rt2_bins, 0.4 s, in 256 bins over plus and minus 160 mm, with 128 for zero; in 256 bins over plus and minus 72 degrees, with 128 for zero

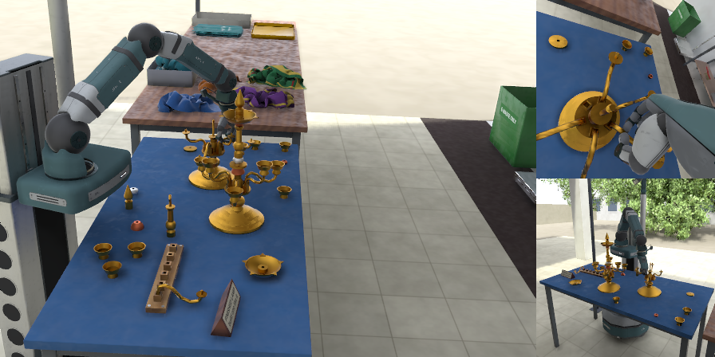R 289 540 155, -21 -40 -89, 40 80 -45, 0, tips 17 36 106, 19 54 108, 7 45 63. Base. Camera 1007 -1255 931, -26 87 -42, 95 31 4

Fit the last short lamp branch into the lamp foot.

0 128 128 124 128 128 128 255 128 128 128 128 128 128 128 128 128 128 128 128
